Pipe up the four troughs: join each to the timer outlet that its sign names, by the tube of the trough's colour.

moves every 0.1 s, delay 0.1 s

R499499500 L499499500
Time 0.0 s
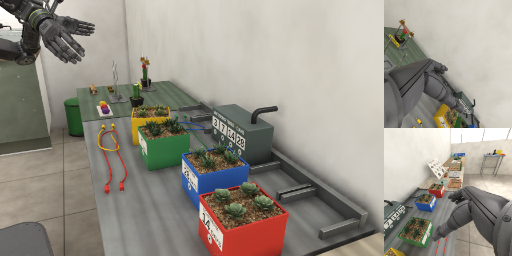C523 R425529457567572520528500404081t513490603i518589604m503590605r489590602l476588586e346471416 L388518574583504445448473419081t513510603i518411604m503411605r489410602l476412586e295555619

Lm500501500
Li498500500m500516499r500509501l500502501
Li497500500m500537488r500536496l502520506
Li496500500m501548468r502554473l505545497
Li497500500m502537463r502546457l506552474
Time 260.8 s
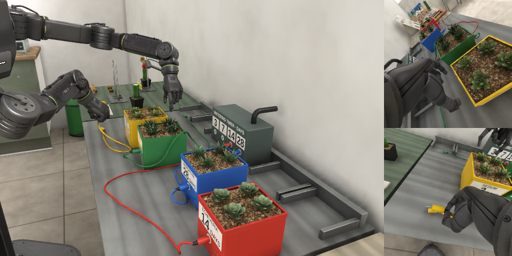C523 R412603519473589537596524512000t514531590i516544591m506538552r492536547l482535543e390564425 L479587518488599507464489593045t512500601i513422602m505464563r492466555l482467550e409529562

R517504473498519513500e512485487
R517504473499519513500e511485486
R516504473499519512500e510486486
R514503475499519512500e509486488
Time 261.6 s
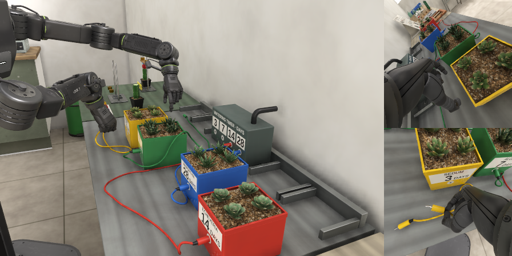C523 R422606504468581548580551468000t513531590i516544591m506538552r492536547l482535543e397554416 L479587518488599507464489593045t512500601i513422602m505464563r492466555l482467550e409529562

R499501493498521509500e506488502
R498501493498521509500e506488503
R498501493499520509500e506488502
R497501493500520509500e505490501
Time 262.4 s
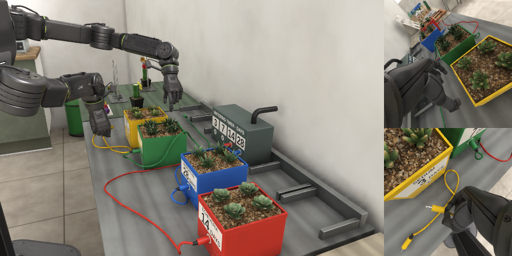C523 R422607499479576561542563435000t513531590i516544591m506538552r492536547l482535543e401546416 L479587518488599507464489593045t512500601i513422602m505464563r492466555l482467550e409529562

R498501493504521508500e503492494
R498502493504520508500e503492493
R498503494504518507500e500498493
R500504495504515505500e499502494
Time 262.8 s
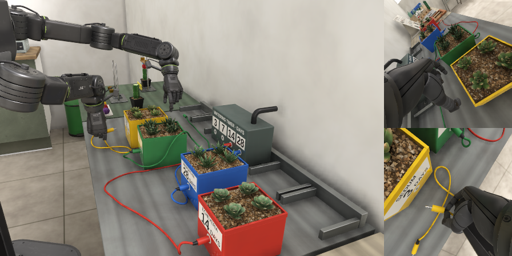C523 R422608498488572569518570430000t513531590i516544591m506538552r492536547l482535543e403543414 L479587518488599507464489593045t512500601i513422602m505464563r492466555l482467550e409529562

R501507497503510503500
R503508499502506502500
R503507500
hold
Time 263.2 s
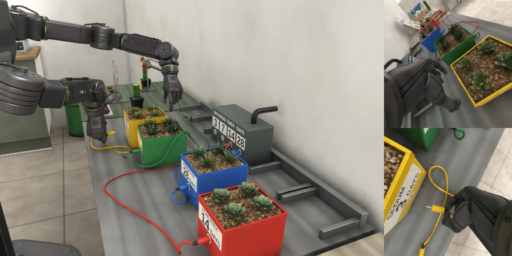C523 R423610497494569572506572431000t513531590i516544591m506538552r492536547l482535543e402544413 L479587518488599507464489593045t512500601i513422602m505464563r492466555l482467550e409529562

hold
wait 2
R500500500501502500500 L499506498
R502500500503503502500 L499513497
R503500501505504503500 L499521497
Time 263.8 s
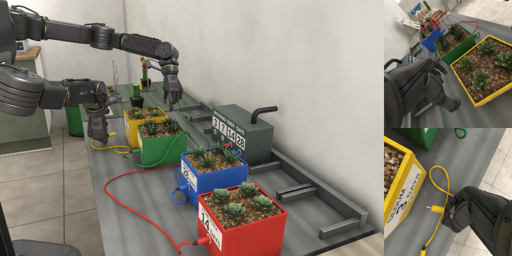C523 R424611497494569572506573431000t513531590i516544591m506538552r492536547l482535543e402545413 L479587518488599507464489593045t512500601i513422602m505464563r492466555l482467550e409530562

R504499500506504504500 L498524497
R504500501507505505500 L496522498
R505500501508505505500 L493518497
R504500502508505504500 L493510497
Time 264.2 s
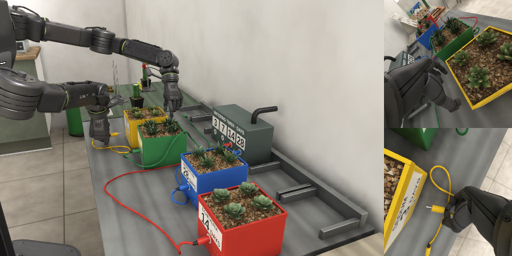C523 R425611498495564577499577436000t513531590i516544591m506538552r492536547l482535543e401547412 L479595517488599507464489593045t512500601i513422602m505464563r492466555l482467550e410534560

R505499501508505503500 L493504497
R504500501508505503500 L495500498
R504500501508505503500
R503500501506504502500
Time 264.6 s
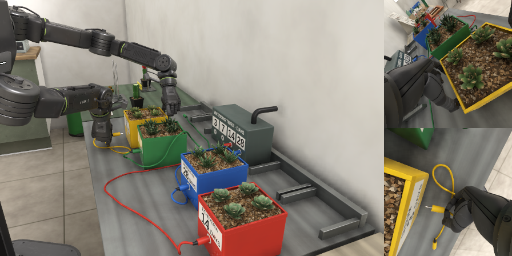C523 R427611499497556583491582444000t513531590i516544591m506538552r492536547l482535543e399549410 L477598516488599507464489593045t512500601i513422602m505464563r492466555l482467550e409535561

R502499501504503501500
R502499501
R503499501
R504499501
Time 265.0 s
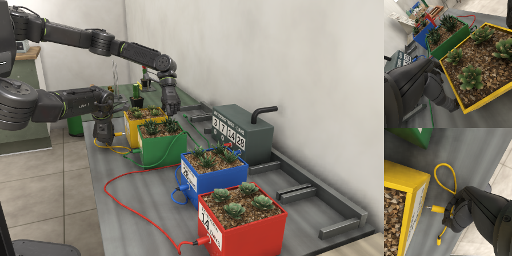C523 R429611500499551586487585449000t513531590i516544591m506538552r492536547l482535543e399551409 L477598516488599507464489593045t512500601i513422602m505464563r492466555l482467550e409535561

R505499501
R505499501
R504499501
R504499501500500500500
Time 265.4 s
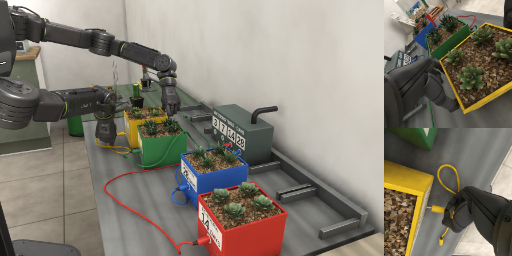C523 R431611500499551586487585449000t513531590i516544591m506538552r492536547l482535543e399551411 L477598516488599507464489593045t512500601i513422602m505464563r492466555l482467550e409535561

R504499501
R504499501
R504500501501499498500
R503500500502497495500
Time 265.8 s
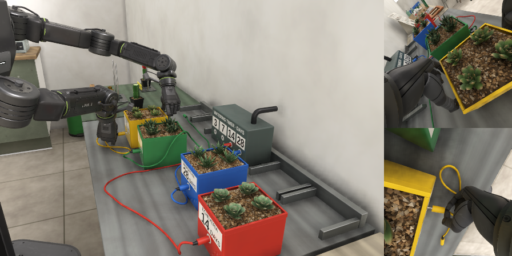C523 R432611501499551586487585449000t513531590i516544591m506538552r492536547l482535543e399551412 L477598516488599507464489593045t512500601i513422602m505464563r492466555l482467550e409535561

R501500500504495491500
R501499499505494488500
R500499500505494487500
R500499500505493487500
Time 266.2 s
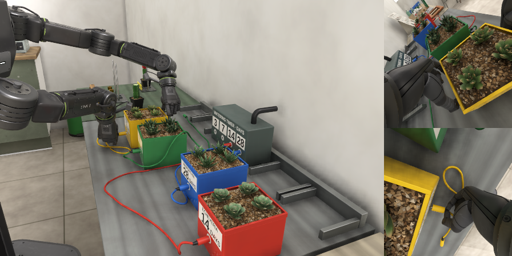C523 R432611501499548588497588452000t513531590i516544591m506538552r492536547l482535543e398552410 L477598516488599507464489593045t512500601i513422602m505464563r492466555l482467550e409535561

R500500500504494488500t506527478e499500492
hold
R500499501501499497500
R500498501500500500500
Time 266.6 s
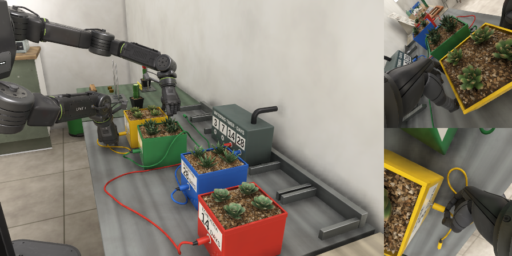C523 R432611501499544590512589457000t513531590i516544591m506538552r492536547l482535543e398552407 L477598516488599507464489593045t512500601i513422602m505464563r492466555l482467550e409535561

R501498501
hold
hold
Ri507475477
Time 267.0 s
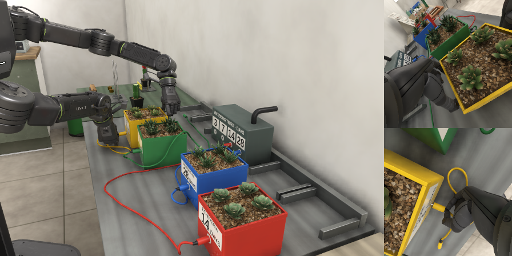C523 R432611501499544590511589456000t513532590i516545591m506538552r492536547l482535543e398552407 L477598516488599507464489593045t512500601i513422602m505464563r492466555l482467550e409535561

hold
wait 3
L499499499
hold
L499499499
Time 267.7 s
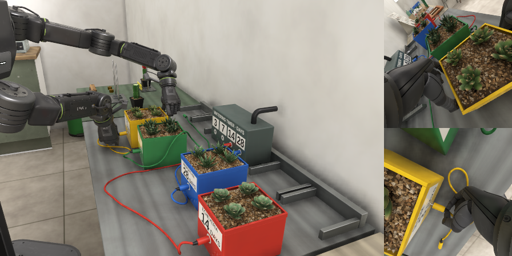C523 R433611501499544590511589456000t513532591i516545591m506538552r492536547l482535543e398552407 L477598516488599507464489593045t512500601i513422602m505464563r492466555l482467550e409535561

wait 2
R503499502500501501500 L498499499
R506498504499501503500 L496500498
R508498505499502504500 L495500498
R510497506499502504500 L495501498t501500500
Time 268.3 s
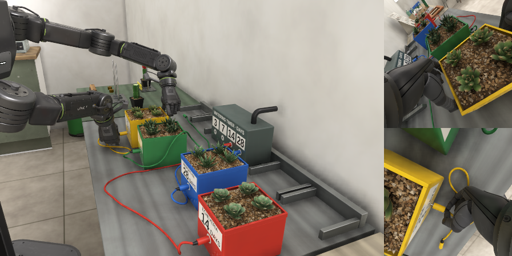C523 R433611502499544590509589456000t513532590i516545591m506538552r492536547l482535543e398552408 L477598516488599507464489593044t512500601i512422602m505464563r492466555l482467550e409535561

R511496505499502504500 L494502498t502500500
R511496505499502503500 L492502497t505501500i503500500
R510496504499502503500 L491503496t507501500i504501500
R510496504t509524480 L490503496t509502500
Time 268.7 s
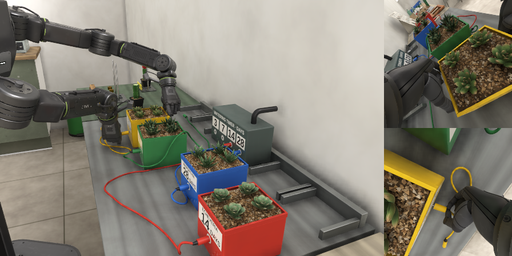C523 R435610503499546589503589454000t511534589i516546591m506538552r492536547l482535543e399551412 L477598516488599506463489592044t506499601i510420601m505464563r492466555l482467550e408535561

R510495503499501501500 L489503495i505502501
R509496503 Lt512503501
R508496501500501500500 L489504496t514503501i506503502
Lt516503501i507504502
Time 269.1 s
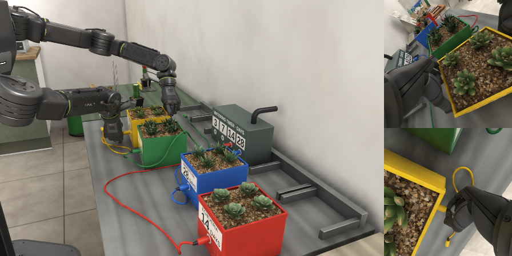C523 R436610504499547588500588453000t511534589i516546591m506538552r492536547l482535543e399550414 L477598516487599506462489592044t504498600i510420601m505464563r492466555l482467550e408535562

R503498499502498496500 L492504497t518504500
R499500496503496492500 L494503498t519504500
R495501494504494489500 L496502499500503499500t521504500i508505502
R491502493504494489500 L496501499t521503499
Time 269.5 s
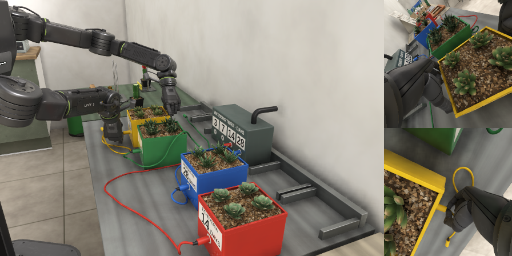C523 R436610504499546589503589454000t511534590i516546591m506538552r492536547l482535543e399551413 L477598516487599506462489592045t506499601i510421601m505464563r492466555l482467550e408535561

R491502494503495492500 L496500498t520502499i508503501
hold
Lt513500499
Lt510499499i502500500
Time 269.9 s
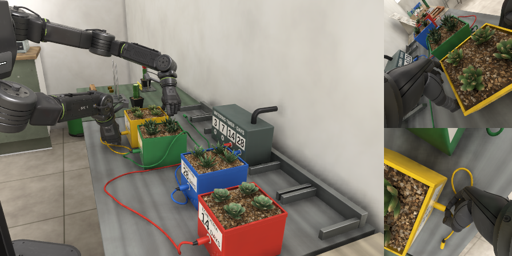C523 R434610503499543590514590458000t513533590i516546591m506538552r492536547l482535543e398552408 L477598517488599506464490593046t517502601i517424603m505464563r492466555l482467550e408535561

Lt509498499i501499500
R498501498 Lt507498499i500499500
Lt507498499i500498500
Lt506498499i500498500
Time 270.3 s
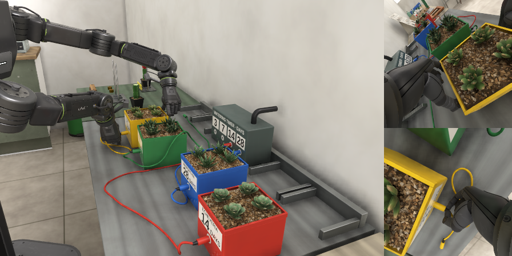C523 R434610503499543590514590458000t513533590i516546591m506538552r492536547l482535543e398552408 L477598517488599506464490593046t517502601i516423603m505464563r492466555l482467550e408535561

Lt505498499i500498499
Lt500496498i498501496
Rt505518486i505481485m500500502r500499501l500499501 L497499497t498492492i498507490
R498500499t502504497i501496496m500498506r500498505l501498503 L499499498t498487490i499511490
Rt501492500i499509500m499500507r500499505l501498506 L503498500i500511493
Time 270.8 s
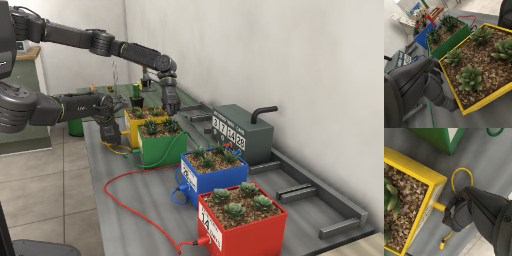C523 R434610502499543590514590458000t513533590i516545591m506538553r492536547l482535543e398552408 L477599517488599506465490593041t514498599i513426599m505464563r492466555l482467550e408535561

R498499499t501490501i499512500m499499507r500499504 L506495502500500499500t500491495i501510497
R498499498t500489501i498512500m500500503 L507486503t500494498i500506499
R499498497t500493501i499506501m500500502r500500502 L505475502t500495500i500505500e504486499
R499496493t500499500i500501500m500500502r500500502l500500501 L502461501500500500500t500497500i500504500
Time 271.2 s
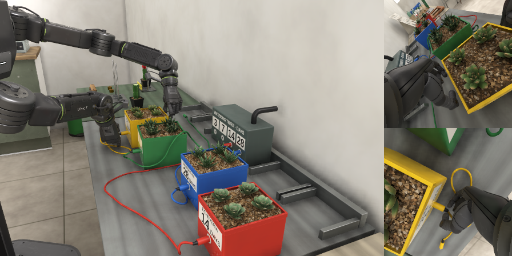C523 R434610502499543590514590458010t515524590i515556591m505536560r492534553l483533549e398552408 L479597517489599506465490593022t514486590i514438591m505464563r492466555l482467550e409535560

R499493487l500500501 L500454501500499500500
R498489478e500492480 L500466507499494501500t500498500
R499485471499500499500i500499500r500500501e500488474 L501485515499488501500t500497500i500501500
R505479466495498498500e503481474 L502501523499482501500t500496500
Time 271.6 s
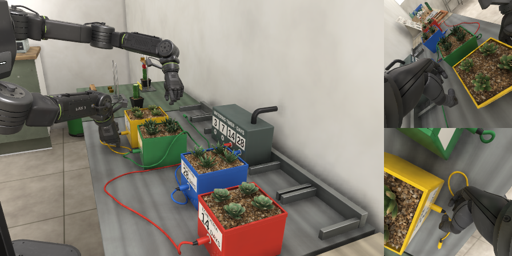C523 R434608499499543590514590458012t514522590i515557591m505536562r492534554l482533550e398551404 L480584518489599505463491592017t514482591i514442591m505464563r492466555l482467550e409528563

R512473464491496496500e506474478 L503507526498479501500t501491497i502510496m500500499l500500499
R519466461487494495500 L504508528498478500500t501499500i500501500m500499500l500500501
R522462458484493493500 L504508528498478500500t501495498i501505498m500500499l500500499
R523461455483493492500 L504508528498478500500t500503501i499495502m500500501l500500501
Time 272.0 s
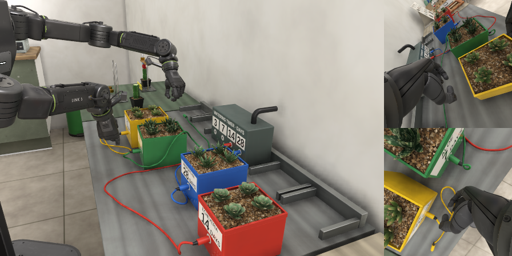C523 R438600486498551586520585451011t514523590i515556591m505536562r492534555l482533550e399543395 L481585527487599500442492581007t514476589i515448590m505463562r492466555l482467550e405528568

R524463452482493491500 L503508528498478500500
R524467451482492490500 L503507528498478500500
R524472451482492490500e501469487 L503507528498478500500
R525477450482492489500e501465489 L503508528499478500500
